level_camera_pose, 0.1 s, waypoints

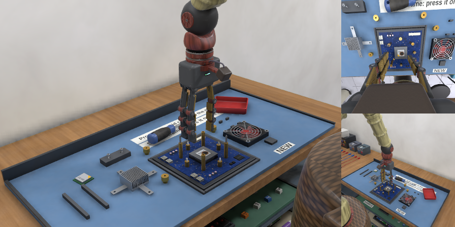R 51 484 911, -1 100 0, 75 1 66, 61. Camera 596, -2 43 90, 100 4 0
R513621478499600500575501566061

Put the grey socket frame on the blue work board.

R515628479499600500576500565061
